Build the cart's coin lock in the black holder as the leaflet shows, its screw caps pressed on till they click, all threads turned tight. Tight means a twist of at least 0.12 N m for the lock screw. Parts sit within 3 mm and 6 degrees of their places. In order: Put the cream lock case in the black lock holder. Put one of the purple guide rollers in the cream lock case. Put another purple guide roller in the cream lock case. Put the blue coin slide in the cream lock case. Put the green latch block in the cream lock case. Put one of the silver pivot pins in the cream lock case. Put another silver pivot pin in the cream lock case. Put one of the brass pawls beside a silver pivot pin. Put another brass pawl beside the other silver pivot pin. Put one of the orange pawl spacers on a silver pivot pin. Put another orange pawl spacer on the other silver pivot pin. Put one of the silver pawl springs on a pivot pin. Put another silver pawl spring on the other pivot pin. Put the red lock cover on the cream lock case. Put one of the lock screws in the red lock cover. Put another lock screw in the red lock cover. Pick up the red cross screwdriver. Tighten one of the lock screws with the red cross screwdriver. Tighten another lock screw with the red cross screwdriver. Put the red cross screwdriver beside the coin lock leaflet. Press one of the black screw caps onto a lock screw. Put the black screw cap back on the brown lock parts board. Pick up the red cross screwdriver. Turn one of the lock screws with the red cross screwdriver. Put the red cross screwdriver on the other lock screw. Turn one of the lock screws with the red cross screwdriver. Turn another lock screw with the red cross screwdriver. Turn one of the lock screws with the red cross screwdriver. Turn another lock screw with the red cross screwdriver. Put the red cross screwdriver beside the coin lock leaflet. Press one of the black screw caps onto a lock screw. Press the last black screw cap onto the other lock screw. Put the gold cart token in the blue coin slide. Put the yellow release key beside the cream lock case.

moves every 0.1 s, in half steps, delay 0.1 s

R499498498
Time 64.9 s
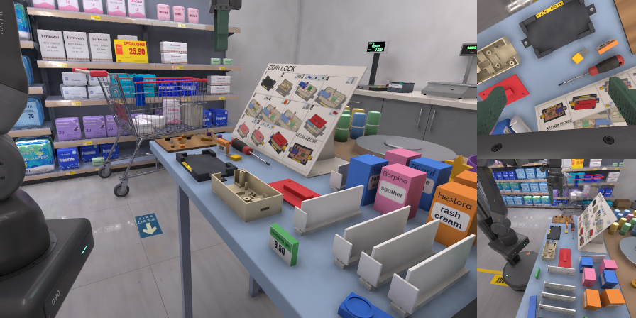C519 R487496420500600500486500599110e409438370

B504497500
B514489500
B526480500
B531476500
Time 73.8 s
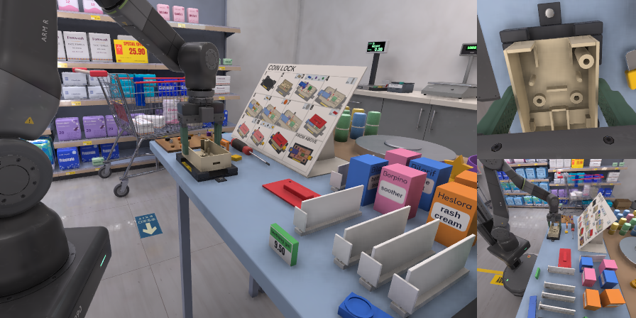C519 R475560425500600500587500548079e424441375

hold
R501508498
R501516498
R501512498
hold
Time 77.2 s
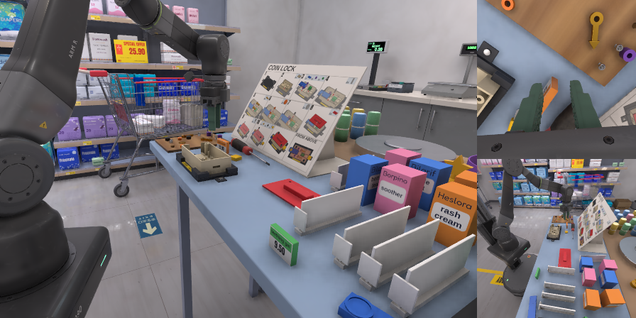C519 R481552466500600500517500599028e432455401

R514508593500448500500
R509514567502464501500
R504518538502480499500
R500512515502490499500
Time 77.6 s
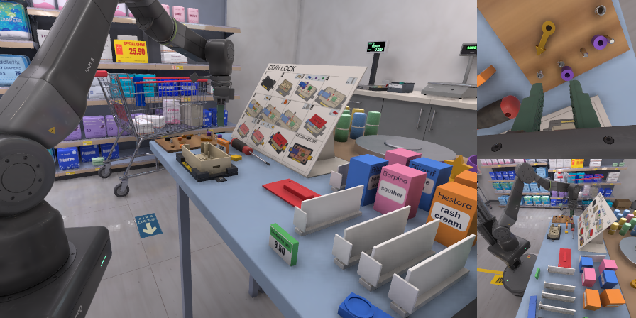C519 R484555483500600500483500599028e435464412

hold
R501498498
hold
R499502498
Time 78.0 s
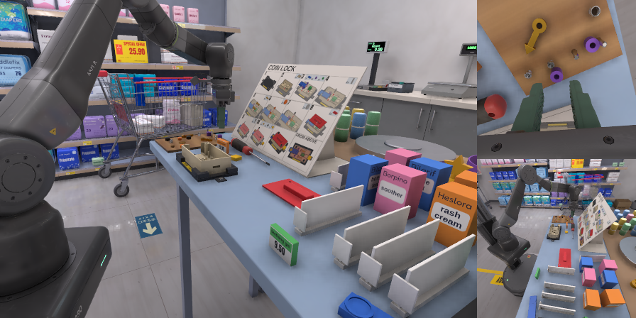C519 R484556485500600500480500598028e435464413

R499518498
R501534498
R501540498
R500534500
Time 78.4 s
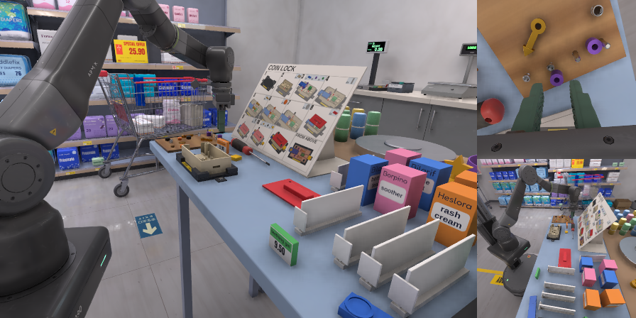C519 R484561485500600500481500598028e436466415

R499518498
hold
R499498498
hold
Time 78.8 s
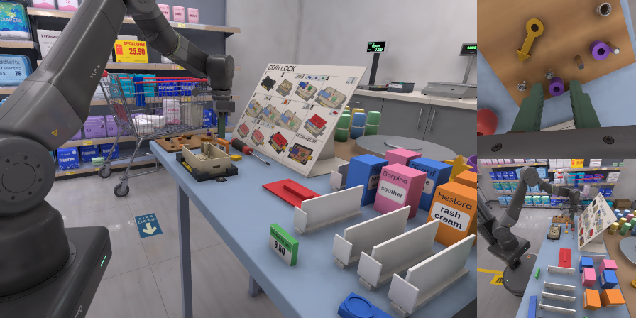C519 R484565485500600500481500598028e436467415

R499498498500500500472
R499498498
hold
hold
hold
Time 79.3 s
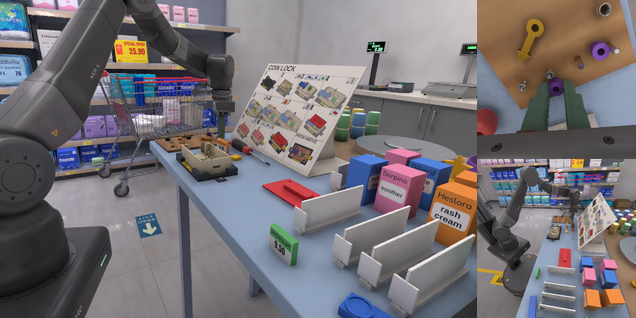C519 R484565485500600500481500598015e436467415

hold
R499496498
R499480498
R497462495
R495448482500496500500
R490444462500492500500
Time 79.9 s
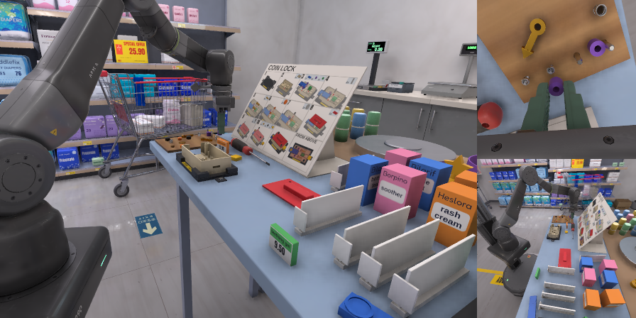C519 R484558483500600500480500598015e435464412

R484452438500490500500
R479468418500488500500
R476484404498486499500
R473494400498486499500
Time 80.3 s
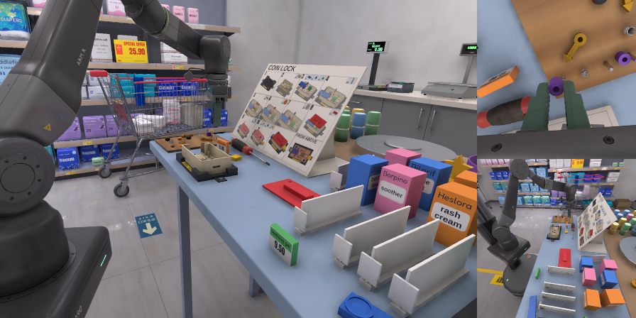C519 R480551467501600500471500596015e430453399

R474498398500484500500
R474498398499484502500
R474498398498484501500
R473500400498484499500
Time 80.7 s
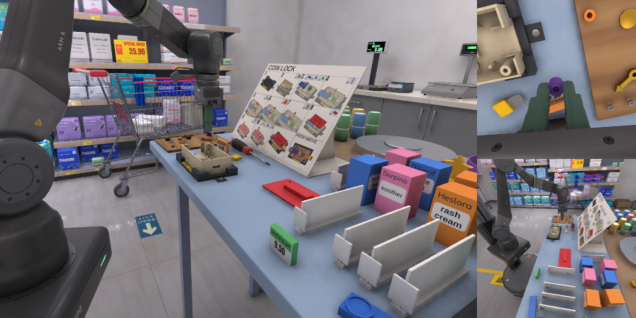C519 R474551446500600500460500592014e425445384

R475502400500486500500
R477504407500490500500
R482508429500494500500
R488516451498496499500
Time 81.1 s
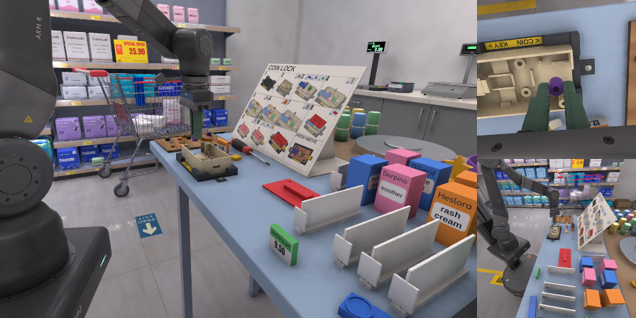C519 R470552427500600501453500588014e419440371

R494524476
R498526493
R500518500
R501506498
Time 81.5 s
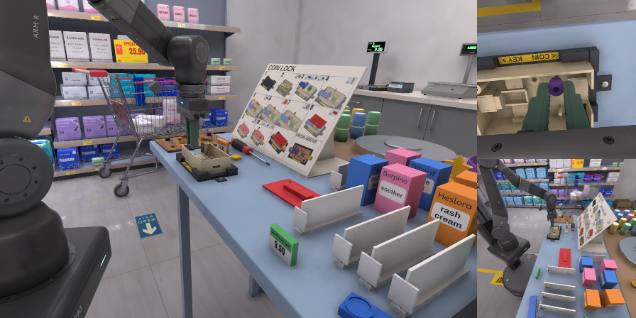C519 R469557424500600500452501588014e420440372

hold
hold
R498504499
R498508499
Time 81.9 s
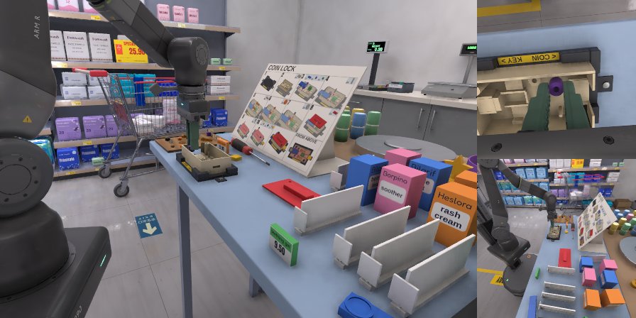C519 R469558424500600500452500588014e420440372

R500510500
R501510498
R501506498
hold
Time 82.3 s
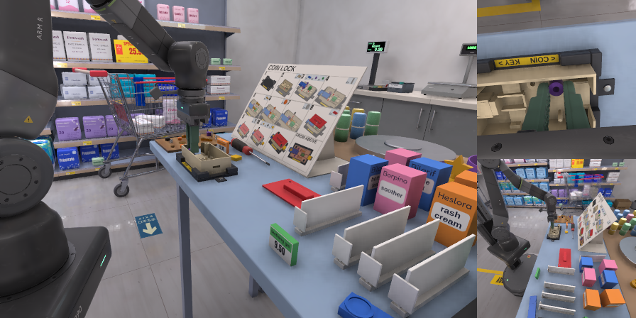C519 R469560424500600500452501588014e421440373

hold
R498508499
R499514498
R501518498
R501516498
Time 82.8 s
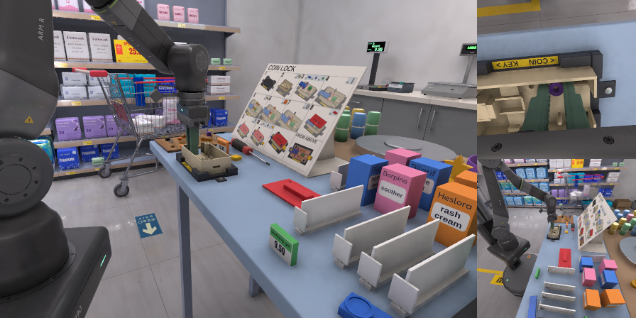C519 R469562424500600500452501588014e422441375

hold
R499502498
hold
hold
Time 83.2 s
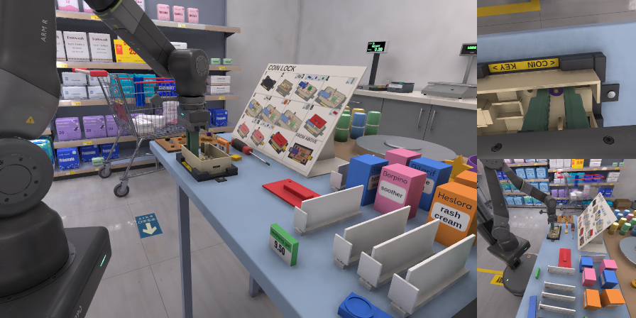C519 R469564424500600500452501588014e422441376

R501500498502500501510
R501498498500500500506
R501498498500500500500
hold
R499488498
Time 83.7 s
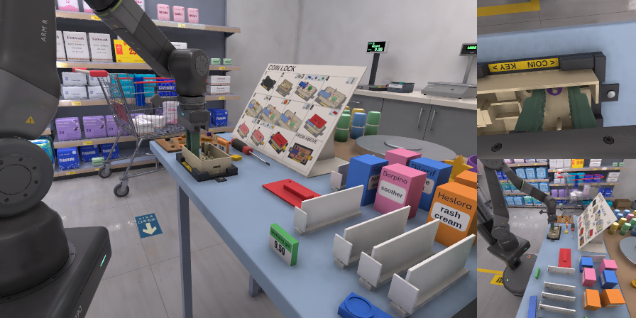C519 R469564424500600500452500588020e422441376

R498468499
R499454502500498500500
R500454506500496500500
R501462527500486500500
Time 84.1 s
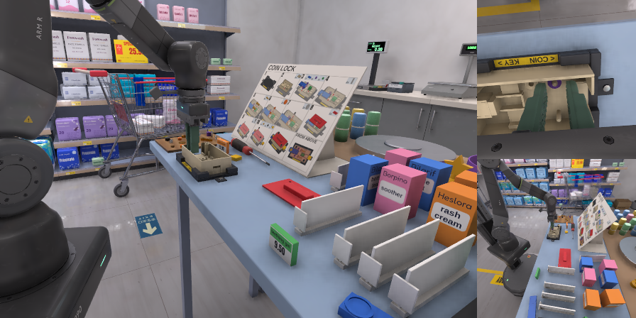C519 R469557425500600500451500587020e420440371

R503476557500472500500
R507490583500458500500
R506496599500442500500
R505498603500434500500
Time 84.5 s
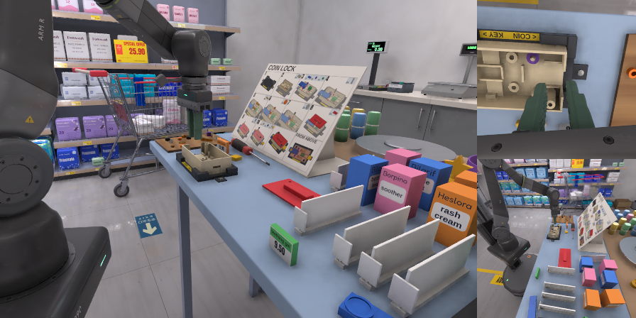C519 R470553438500600500432500573020e422443380

R506498599500430500500
R508500593502430501500
R507500591502430501500
R506498593500432500500
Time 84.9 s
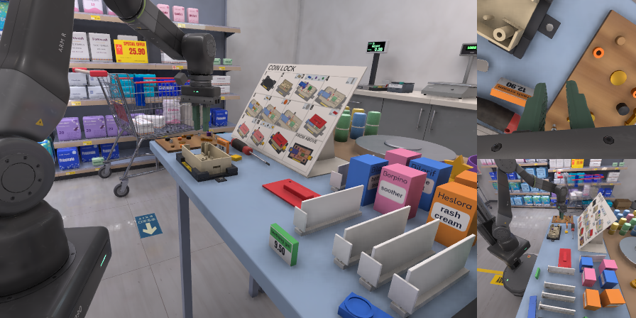C519 R471553460500600500405500530020e426450395

R505498597500430500500
R504502599502434501500
R506506601502440501500
R506512586502452499500
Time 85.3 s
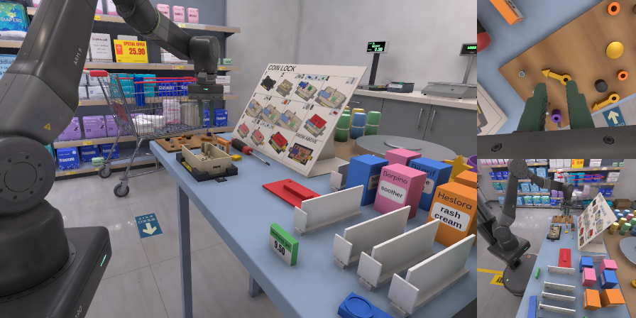C519 R472553481500600500402500481020e429460410

R503518557502470499500
R501516527500484500500
hold
hold
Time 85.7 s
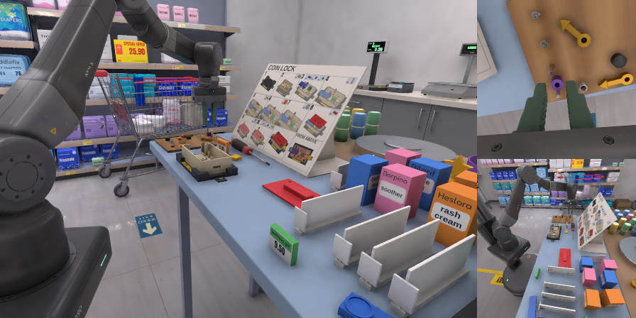C519 R473556492500600499408500461020e430466417

hold
hold
hold
R498516499502500501508
R498534499
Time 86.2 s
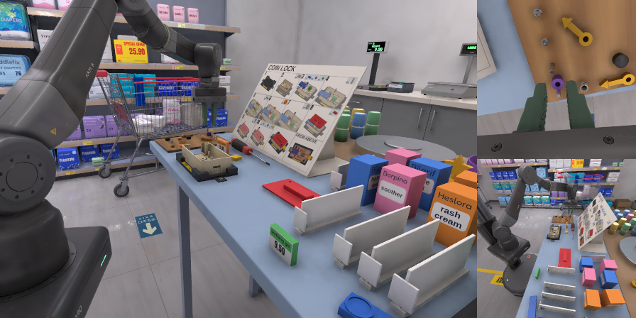C519 R473557492500600500408500461020e430466417

R499542498
R499534498
R499518498
hold
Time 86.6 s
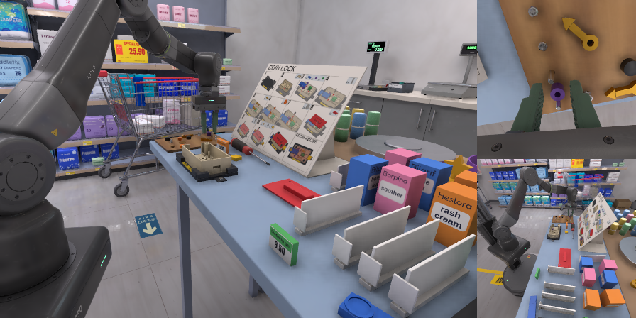C519 R473565492500600500408500461028e431468419

R499498498
hold
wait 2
R499498498501500498472
hold
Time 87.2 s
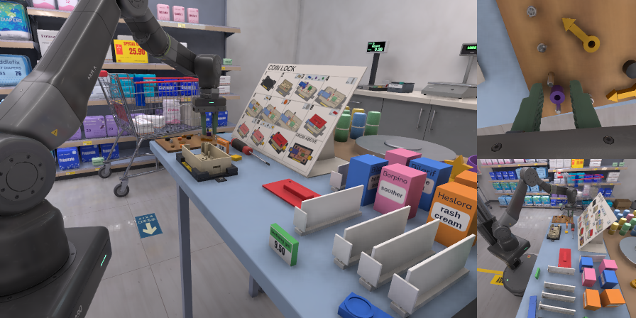C519 R473565492500600500408500461028e430468419

R499498498500500500500
hold
hold
hold
R499488498500502500500
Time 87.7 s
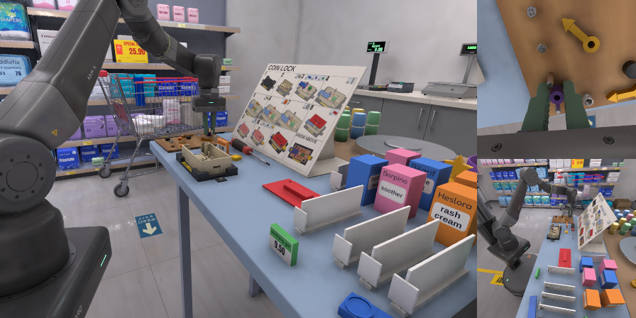C519 R473565492500600500408500461014e430468419

R499470498500504500500
R499454487500510500500
R501444471500518500500
R504448447500528500500
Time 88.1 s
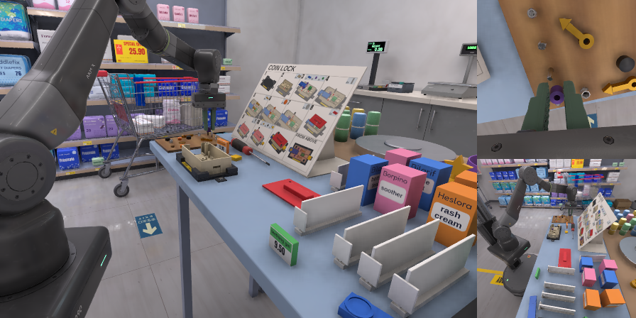C519 R473558491500600500406500466014e430464415

R506462423500538500500
R507478405500548500500
R507490396500554500500
R506496394500556500500
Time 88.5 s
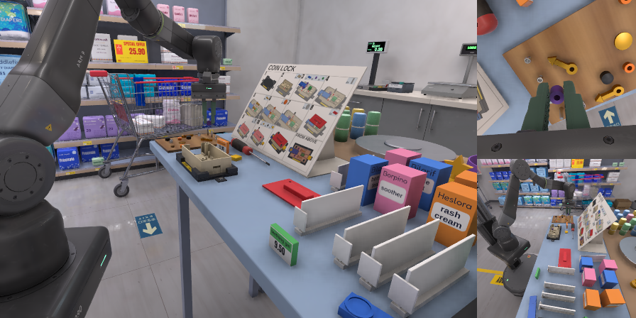C519 R474551474500600501400500496014e428453401

R506498394498558499500
R508498394498558499500
R508500394500556500500
R508500394500550500500
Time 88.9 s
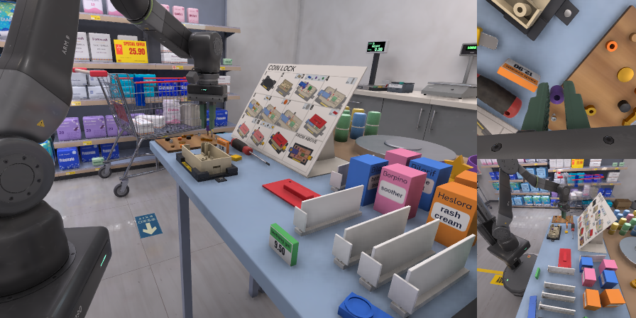C519 R476551452501600500407500538014e426446386

R507502396500544500500
R505506412500534500500
R503512435499522502500
R502518461498512501500
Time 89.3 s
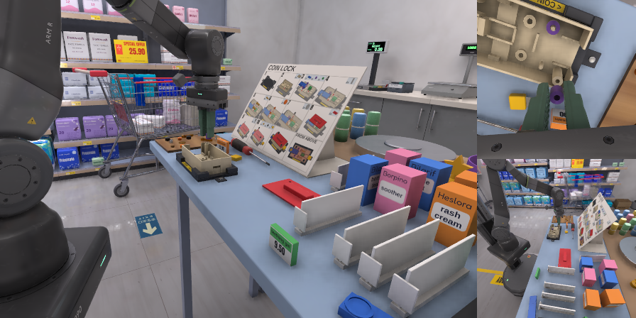C519 R477552432500600501422500563014e424442376

R502526484
R501524496
hold
hold
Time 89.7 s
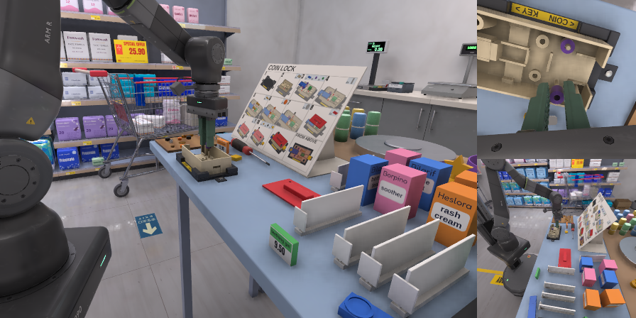C519 R478557429500600499425500566014e425442377

hold
hold
R501504498
R501508498
R501512498
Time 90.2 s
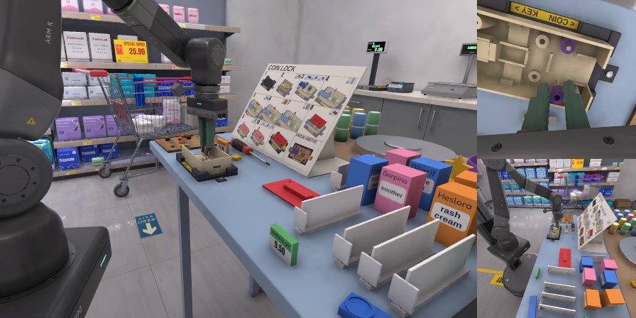C519 R478558429500600500425500566014e426443378

R499510498
R499506498
hold
hold
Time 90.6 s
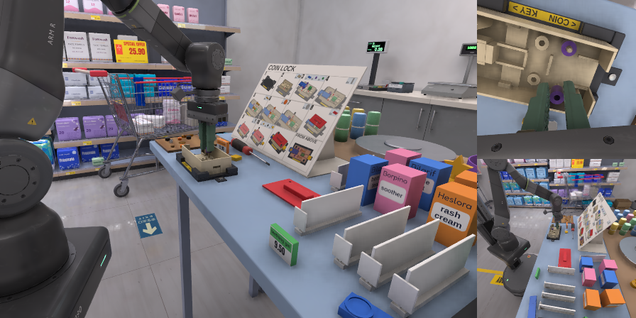C519 R478560429500600500425500566014e426443378

hold
R499506498
R499514498
R501516498
R501514498
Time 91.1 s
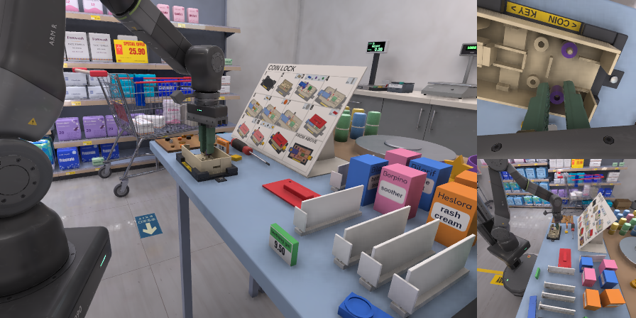C519 R478562429500600500425500566014e427444380

hold
hold
hold
hold
R498498499501500498510
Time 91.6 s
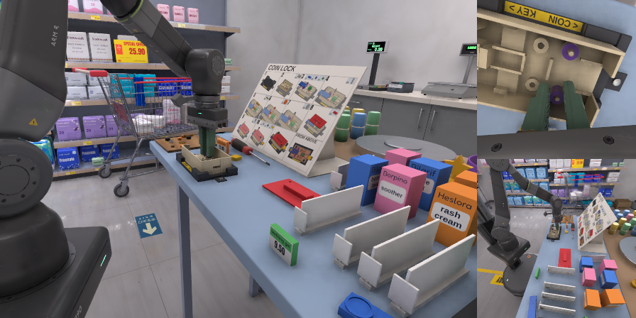C519 R478563428500600500425500566014e428444380

R498498499501500498505
hold
R501500498
R501498498
